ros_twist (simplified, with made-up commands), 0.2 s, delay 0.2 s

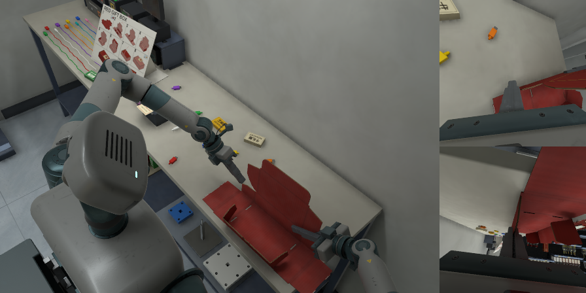R 601 -82 896, 0 86 -50, -100 -1 0, 3. L 614 200 881, 27 -54 -80, -8 -84 54, 0. Base. Camera -39 -393 1988, 46 51 -73, 74 -67 1

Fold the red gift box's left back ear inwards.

right_twist: {linear: {x: 0.000, y: 0.000, z: 0.000}, angular: {x: 0.00, y: 0.00, z: 0.00}}
right_gripper: {position: 0.000}
left_twist: {linear: {x: -0.115, y: -0.050, z: 0.001}, angular: {x: 0.01, y: -0.01, z: 0.00}}
left_gripper: {position: 0.000}
cmd_vel: {linear: {x: 0.000, y: 0.000}, angular: {z: 0.00}}
